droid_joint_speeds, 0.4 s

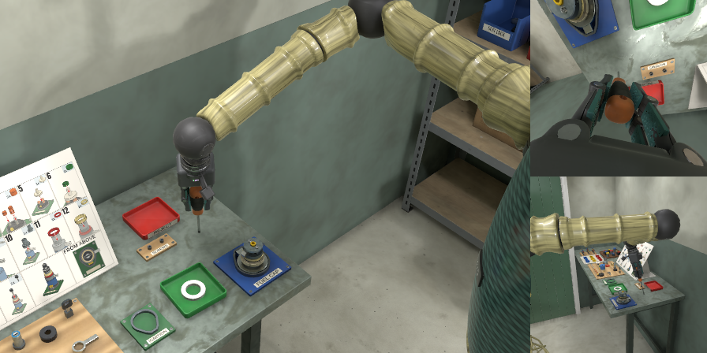R joints 95 48 66 100 76 79 -55, 773 -321 158, 8 -27 -96, 94 34 -1, 30. Torso joints 809. Camera 410 780 1201, 14 -75 -64, -98 -22 4

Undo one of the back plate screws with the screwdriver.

[0.03, 0.04, 0.02, 0.01, 0.05, -0.02, -0.04, 0.81, 0.000]
